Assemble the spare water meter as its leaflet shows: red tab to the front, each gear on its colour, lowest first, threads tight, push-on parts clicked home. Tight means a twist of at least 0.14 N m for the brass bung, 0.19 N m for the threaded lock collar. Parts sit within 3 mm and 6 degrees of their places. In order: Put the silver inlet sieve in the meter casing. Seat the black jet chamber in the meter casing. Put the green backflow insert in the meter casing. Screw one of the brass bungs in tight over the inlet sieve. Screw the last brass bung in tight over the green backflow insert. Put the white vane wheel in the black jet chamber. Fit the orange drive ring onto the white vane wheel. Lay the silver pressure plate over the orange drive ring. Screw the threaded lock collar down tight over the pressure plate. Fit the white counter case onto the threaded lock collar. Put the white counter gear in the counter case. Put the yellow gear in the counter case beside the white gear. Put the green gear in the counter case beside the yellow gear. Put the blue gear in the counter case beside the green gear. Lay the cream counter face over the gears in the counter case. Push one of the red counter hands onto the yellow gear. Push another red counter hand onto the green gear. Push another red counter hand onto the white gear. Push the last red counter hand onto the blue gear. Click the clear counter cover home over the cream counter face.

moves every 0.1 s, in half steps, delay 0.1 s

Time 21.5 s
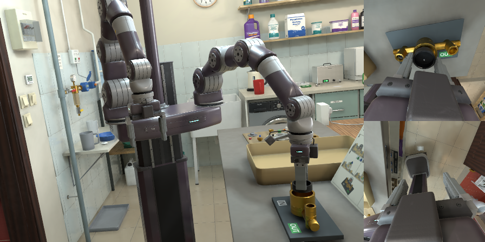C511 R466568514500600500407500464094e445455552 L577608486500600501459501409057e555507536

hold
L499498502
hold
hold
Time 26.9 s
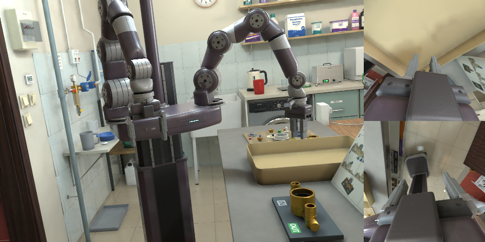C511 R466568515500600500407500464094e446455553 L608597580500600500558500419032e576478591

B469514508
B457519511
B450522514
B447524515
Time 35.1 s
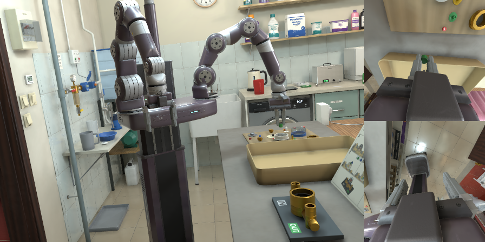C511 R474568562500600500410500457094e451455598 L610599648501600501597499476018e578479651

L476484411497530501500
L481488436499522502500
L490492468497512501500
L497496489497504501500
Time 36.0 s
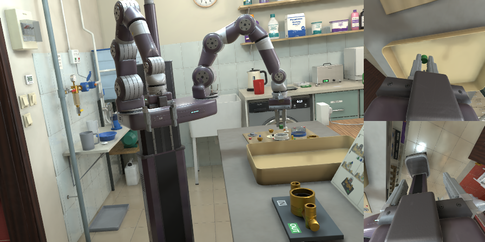C511 R474568562500600500410500457094e451455598 L607597634500600500592500460018e575477643

B510494500
B520488500
B530481500
B540476500
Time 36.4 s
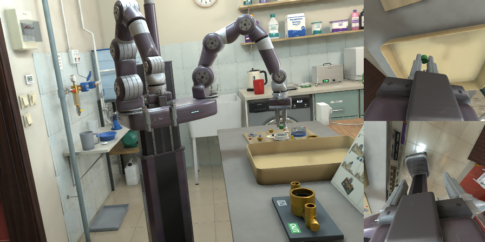C511 R473568557500600499410500457094e450455589 L606597628500600499592500460018e574477634

B547472500
B551469500
B554467500
B555467500
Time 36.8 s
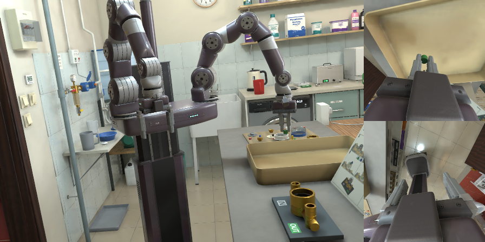C511 R471568531500600500410500457094e447455563 L604597602500600500592500460018e572477608

B553468500
B549470500
B543473500
B536478499
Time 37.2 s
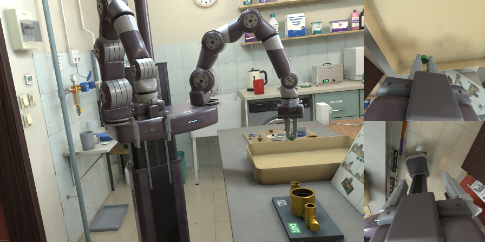C511 R469568505500600500410500457094e445455539 L601597576500600500592500460018e569477583

B526484499
B516491500
hold
hold
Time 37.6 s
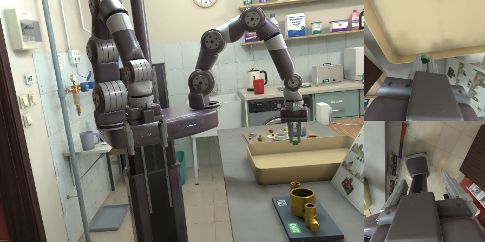C511 R467568493500600500410500457094e444455530 L600597564500600500592500460018e568477575

hold
hold
hold
hold
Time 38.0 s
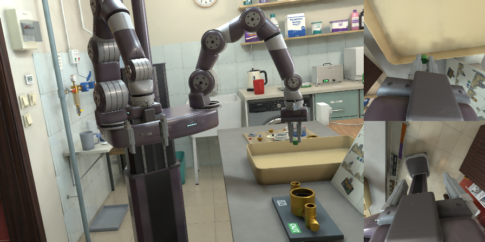C511 R468568495500600500410500457094e444455530 L600597566500600500592500460018e569478575

hold
hold
L492500480500508500500
L485502451500518500500
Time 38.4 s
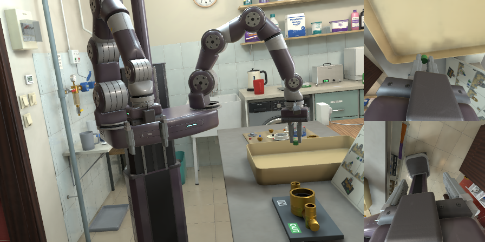C511 R468568494500600500410500457094e444455530 L600597565500600500591500459018e568478573

L479504419500528500500
L473504396498534499500
L470506385498538499500
L469506382497538501500
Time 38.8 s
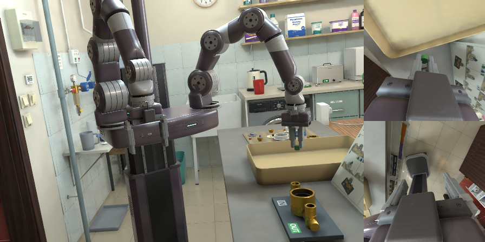C511 R468568494500600500410500457094e444455530 L596598546501600501580500440018e565480560

L469506382497536501500
L469506382497536501500
L470506381497534501500
L470506381497530501500
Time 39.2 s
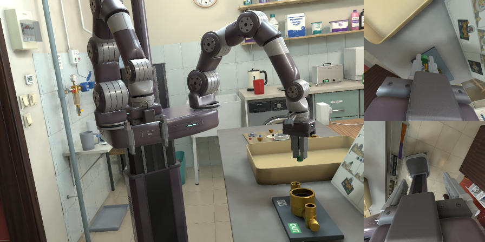C511 R468568494500600500410500457094e444455530 L589600520500600501561501421018e560485545

L470506381497528501500
L470506381497528501500
L470506381497526501500
L470506381496524500500
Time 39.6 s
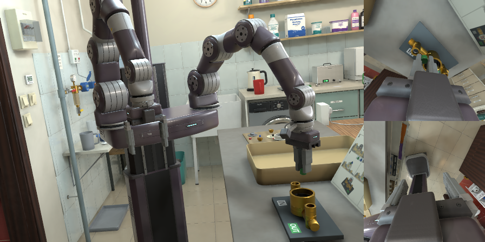C511 R468568494500600500410500457094e444455530 L582602494500600501543501410018e555494532

L470508383496522500500
L471512390498518499500
L479522419498512499500
L487530451497508501500
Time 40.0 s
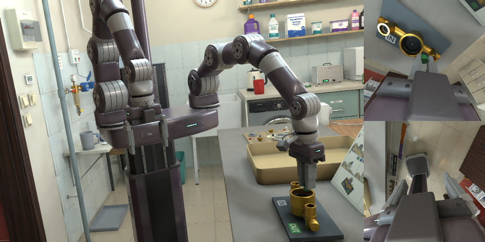C511 R467568494500600500410500457094e444455530 L576605470500600501530501404018e551508521

L495520479
hold
L499498502498500499500
hold
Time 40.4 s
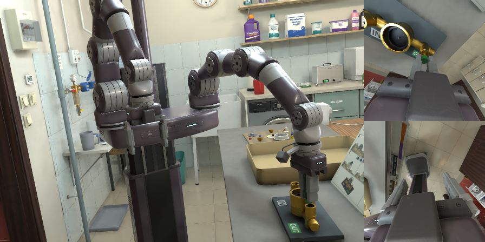C511 R468568494500600500410500457094e444455530 L575609466500600500527500404018e551512519

hold
hold
hold
hold
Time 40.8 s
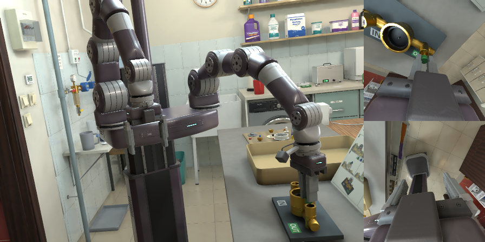C511 R467568494500600500410500457094e444455530 L574609466500600500527500404018e550512519

L502498505
hold
hold
hold
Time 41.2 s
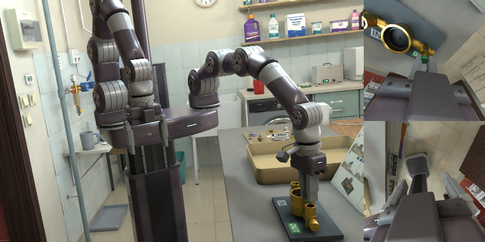C511 R467568494500600500410500457094e444455530 L575609466500600500527500404018e551512519

L503506504
L504512505
L504510502
L502506501
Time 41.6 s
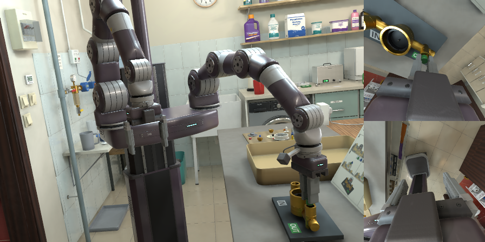C511 R468568494500600500410500457094e444455530 L576611467500600500527500404018e551514519

L501506503
hold
hold
L499502502
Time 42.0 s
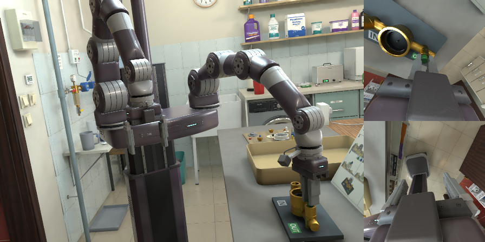C511 R467568494500600500410500457094e444455530 L576612467500600500527500404018e552514519

L499500502
hold
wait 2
L499504502
L499510502500500500510
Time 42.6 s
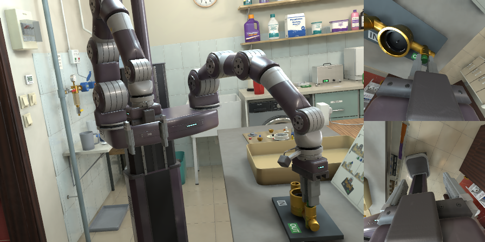C511 R467568494500600500410500457094e444455530 L576612467500600500527500404018e552515519

L499508502500500500508
hold
hold
hold
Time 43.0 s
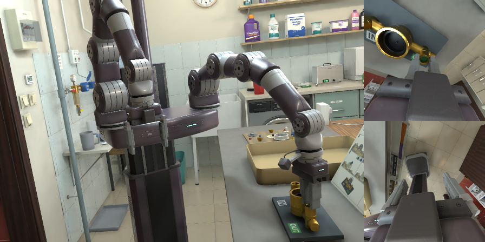C511 R468568494500600500410500457094e444455530 L576614467500600500527500404026e552516519

hold
L499474502
L500450509
L506442537500494500500
L512450572500486500512
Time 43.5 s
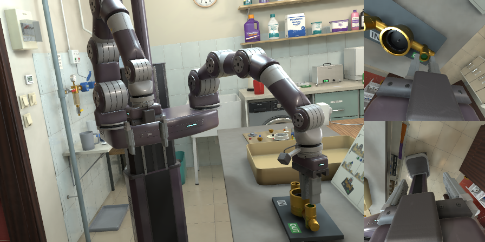C511 R468568494500600500410500457094e444455530 L576607468500600500528500404026e552507521

L518466600500480500500
L523482616502476501500
L524492623502472501500
L524494623502470501500
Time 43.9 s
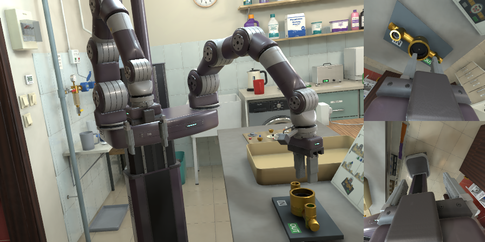C511 R467568494500600500410500457094e444455530 L581601489500600499542499409038e555492533

L522494622502468501500
L522494622503466499500
L524494623503464499500
L524492623502462501500
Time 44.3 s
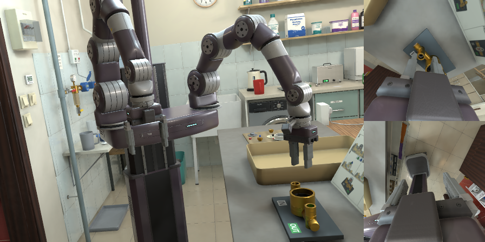C511 R468568494500600500410500457094e444455530 L587600515500600499563499422038e560484547

L524492623502458501500
L522494622503458499500
L522494622503456499500
L522494622502454501500
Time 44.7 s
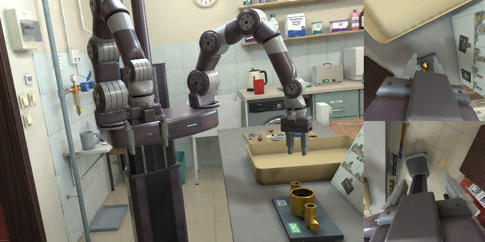C511 R468568494500600500410500457094e444455530 L593599541500600499583499445038e564479562

L521494619504454502500
L521494612504456500500
L516494591503466499500
L512494565503476499500
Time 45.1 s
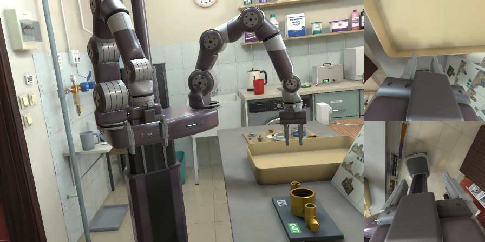C511 R468568494500600500410500457094e444455530 L598597565500600499597500475038e568477576

L505496534503488499500
hold
hold
L497500501
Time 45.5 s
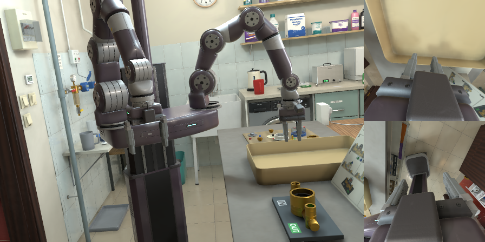C511 R468568494500600500410500457094e444455530 L599597571500600499598500482038e568477578

hold
B494504500
B484510500
B474516500
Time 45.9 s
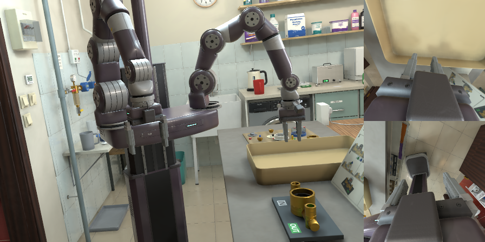C511 R468569495500600501410500457094e445455533 L600597572500600500598500482038e568477582

B465522500
B456528500
B450531500
B447533500
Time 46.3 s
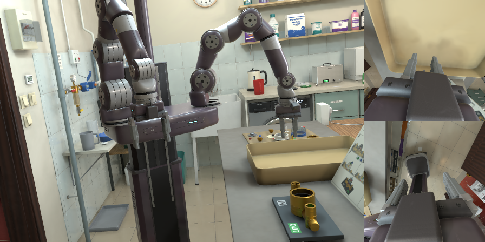C511 R470568516500600500410500457094e447455555 L601597593500600500598500482038e571477603

L500498500 B447534500
B448533500
B452530500
B458526500
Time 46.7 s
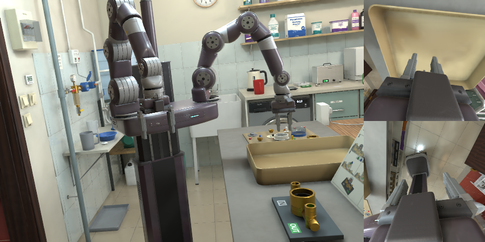C511 R473568543500600500410500457094e450455581 L605597620500600500598500482038e574477629

B467521500
B476515500
B487508500
hold
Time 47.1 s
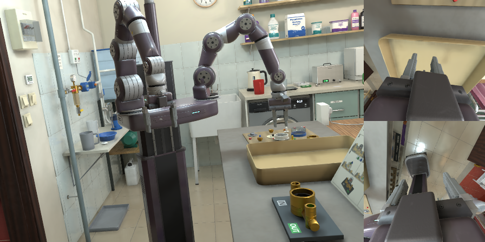C511 R475568559500600499410500457094e451455593 L606597636500600499598500482038e575477642

hold
hold
hold
hold
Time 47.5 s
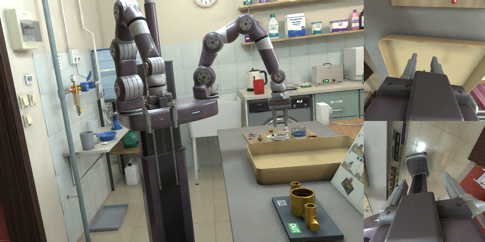C511 R474568557500600500410500457094e451455593 L606597635500600500598500482038e575477642

hold
hold
hold
hold
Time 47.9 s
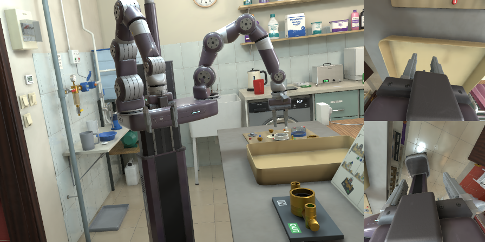C511 R475568558500600500410500457094e451455594 L607597635500600500598500482038e575477642

hold
L502502526500490500500
L506508557500478500500
L510514589500464500500
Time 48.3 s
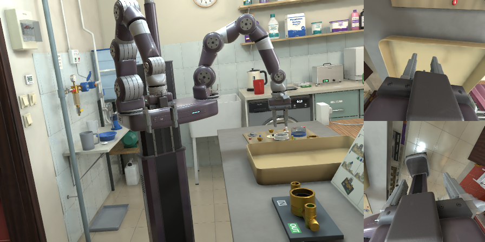C511 R475568558500600500410500457094e451455593 L607598639500600500599500487038e576478646

L514516611500456500500
L517518624501452498500
L518520626503452499500
L517520628503454499500
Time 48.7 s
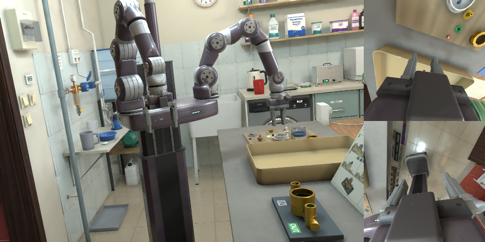C511 R475568558500600500410500457094e451455593 L611602663500600499598500520038e580482662

L517518628503454499500
L517518628503456499500
L519520629503460499500
L517520628503462499500
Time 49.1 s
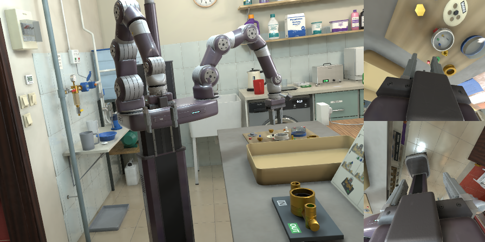C511 R475568558500600500410500457094e451455593 L616607690500600499586501551038e582490679

L517518628503464499500
L519518629503466499500
L519520629503470499500
L518524626503472499500
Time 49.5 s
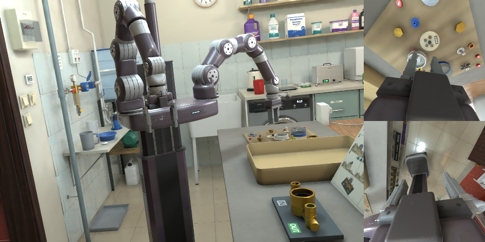C511 R475568558500600500410500457094e451455593 L620611718500600499570501571038e583502694

L516528617503476499500
L510534584503484499500
L506538548503490499500
L502524522
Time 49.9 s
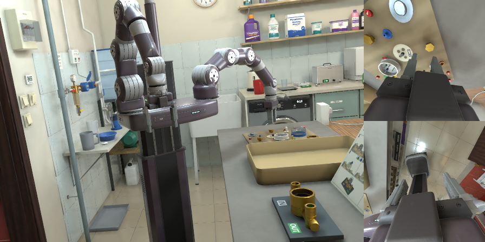C511 R475568558500600500410500457094e451455593 L624619739499600499559502581038e583518704

hold
L500498500
hold
L498500499
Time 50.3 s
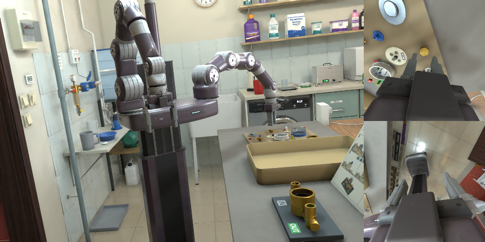C511 R474568558500600500410500457094e451455593 L624621740500600500558500582038e583520704

L496512500
L493524501501498498500
L490530502
L490528502500498500500
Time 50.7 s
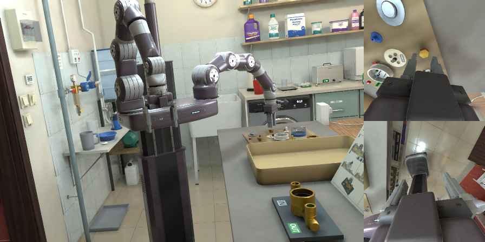C511 R475568558500600500410500457094e451455593 L623625741500600500557500582038e582523705

L493524501
L496516500
L498506499
L498500499
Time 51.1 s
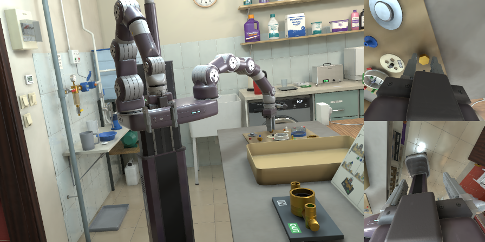C511 R475568558500600500410500457094e451455593 L622630741500600499557500582038e582527706

hold
L498498499500500500476
hold
L499498497
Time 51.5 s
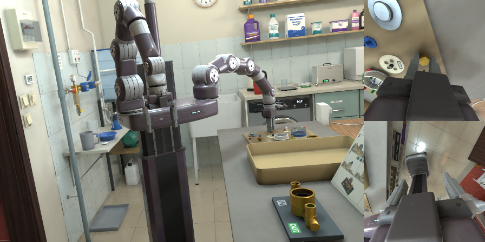C511 R475568558500600500410500457094e451455593 L622630741500600500557500582025e582527706

hold
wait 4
L498498495
hold
hold
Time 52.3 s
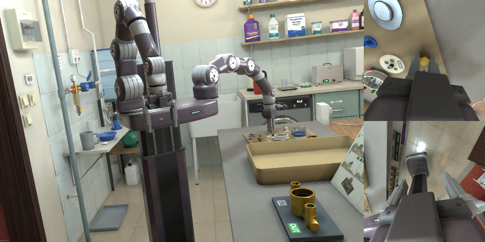C511 R475568558500600500410500457094e451455593 L622630741500600500557500582024e582526705

hold
L497476496
L497448494
L495424475
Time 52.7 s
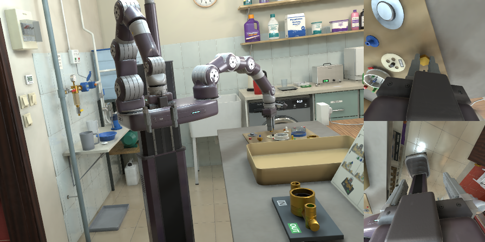C511 R475568558500600500410500457094e451455593 L622625741500600500557500582024e582521705

L491416448
L487434417500502500500
L485460391499504502500
L484474379499506502500
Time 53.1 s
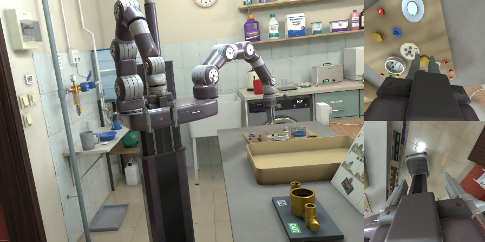C511 R474568558500600500410500457094e451455593 L620611725501600501558499582024e581502696

L483478376499508502500
L483480376499508502500
L483480376497510501500
L482478378497514501500
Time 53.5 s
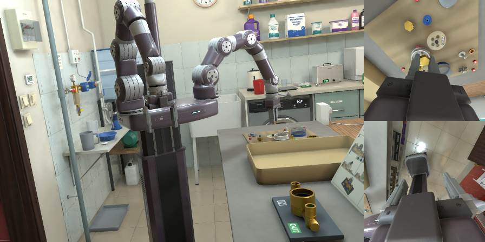C511 R475568558500600500410500457094e451455593 L616607698501600501563499578024e581490681

L481478380497516501500
L482480378497518501500
L482478378497520501500
L482478378499522502500
